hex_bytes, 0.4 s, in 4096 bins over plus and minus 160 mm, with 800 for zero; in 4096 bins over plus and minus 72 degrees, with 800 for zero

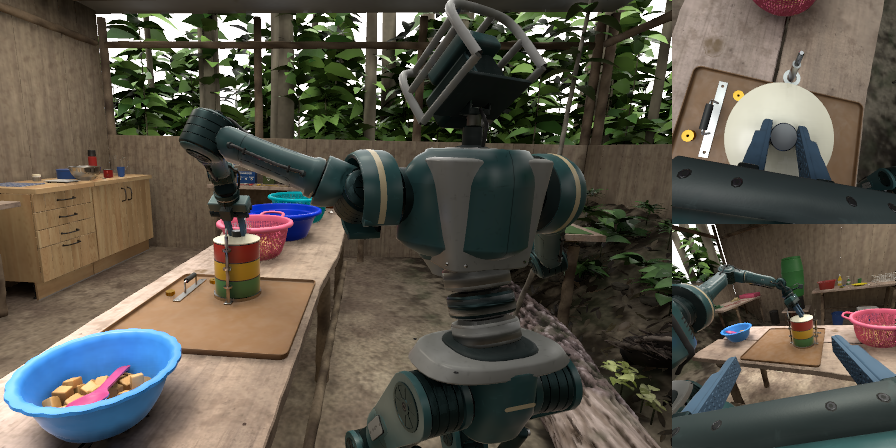R 342 112 1196, -96 7 -26, -26 -8 96, 110. L -295 256 1118, 5 87 48, 100 0 -9, 29. Base. Camera 459, 0 20 98, 100 -2 0

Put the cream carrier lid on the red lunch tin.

8008008008008008000007F88048038018048009F1800800800
